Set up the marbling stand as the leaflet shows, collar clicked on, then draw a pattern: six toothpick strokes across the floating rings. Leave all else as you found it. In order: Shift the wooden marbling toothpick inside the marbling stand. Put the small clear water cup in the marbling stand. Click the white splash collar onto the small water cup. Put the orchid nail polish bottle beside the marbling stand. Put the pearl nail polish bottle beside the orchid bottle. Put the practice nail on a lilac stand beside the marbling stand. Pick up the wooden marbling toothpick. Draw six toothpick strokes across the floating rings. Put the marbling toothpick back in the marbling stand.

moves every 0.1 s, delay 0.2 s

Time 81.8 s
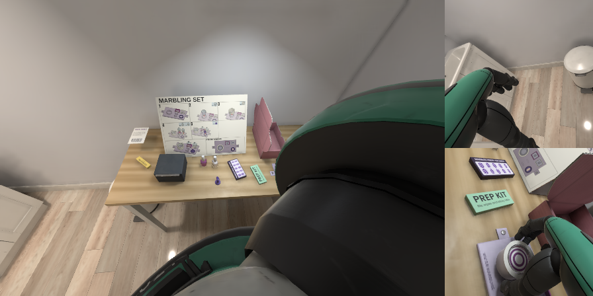C551 R582652343498600501422497563066t515506625i524587625m506587625r490540565l478539559e591586251 L351583242500600500563500423096t515512623i521394624m504394625r487393622l472396602e412579168 E461549

R498479499t500502500i500497500m500497500
R483477496t500508500i500491500m500492500
R466481493t500511500i500488500m500488500
R454483490t500511500i500490500m500489500
R449483489t500504500m500495500e503492488
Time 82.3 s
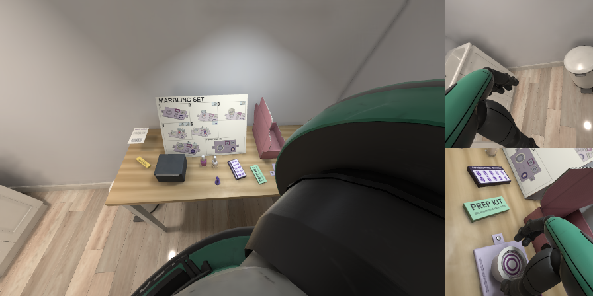C551 R577644342498600501422498563056t515511625i524581625m506582625r490540566l478539560e591585247 L351583242500600500563500423096t515512623i521394624m504394625r487393622l472396602e412579168 E461549

R446484492t500503500m500498500e505493494
R445485497t500499500
R444485504t500508499i499496500m500495499r500500499l501500499
R445487507500498501500t500502500i500499500m500499500r501500500l501500500
R452489509500493500500t500507499i499497500m500497500l500500499
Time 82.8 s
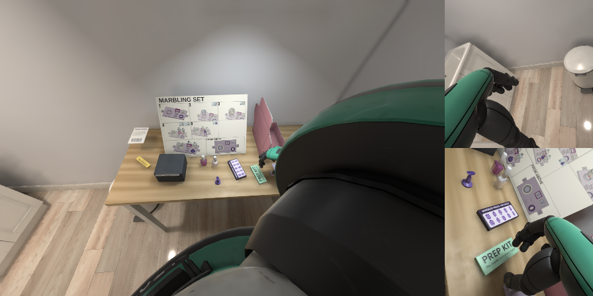C551 R551636339498600502423498563040t515518625i524573625m506573625r490540566l478539560e590585245 L351582242500600500563500423096t515512623i521394624m504394625r487393622l472396602e412579168 E461549

R462492509500487500500t500499500i500502500m500502500r500500501l500500501
R473494507500483500500m500502500
R482496505500481501500
R487497504500480501500
R487497504500480500500l500500499
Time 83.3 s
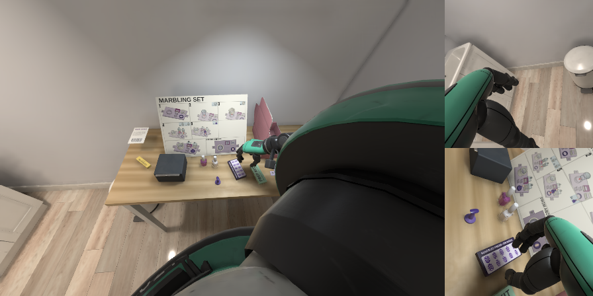C551 R530632343498600501412498547036t515522624i524573625m506573625r490540566l479539560e591589261 L351583242500600500563500423096t515512623i521394624m504394625r487393622l472396602e412579168 E461549

R487497505500480500500e501500530
R487498505500481500500
R487498504500481500500
R487498504500480500500
R487497504500480500500
